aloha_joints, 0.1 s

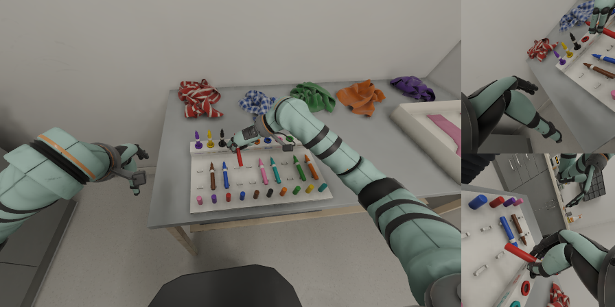R joints 47 39 -28 101 103 -85 -34, 511 -87 99, 33 14 -93, -17 98 9, 9, tips 12 27 104, 20 48 106, 5 49 105. L joints 48 49 -27 144 108 -153 133, 400 170 177, 0 0 -100, -100 0 0, 81, tips 13 10 103, 18 -89 104, 3 -90 105. Torso joints 223. Base. Camera 152 -10 539, 61 -9 -79, -13 -99 2
[0.846, 0.853, -0.469, 2.512, 1.884, -2.668, 2.318, 1.00, 0.013, 0.010, 0.103, 0.018, -0.089, 0.104, 0.003, -0.090, 0.105, 0.825, 0.682, -0.495, 1.768, 1.797, -1.478, -0.598, 0.11, 0.012, 0.027, 0.104, 0.020, 0.048, 0.106, 0.005, 0.049, 0.105, 0.223, 0.000, 0.000, 0.000]

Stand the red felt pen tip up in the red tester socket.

[0.847, 0.854, -0.470, 2.513, 1.884, -2.668, 2.319, 1.00, 0.013, 0.010, 0.103, 0.018, -0.089, 0.104, 0.003, -0.090, 0.105, 0.747, 0.639, -0.406, 1.799, 1.682, -1.365, -0.863, 0.00, 0.013, 0.038, 0.101, 0.019, 0.042, 0.104, 0.005, 0.045, 0.103, 0.223, 0.000, 0.000, 0.000]
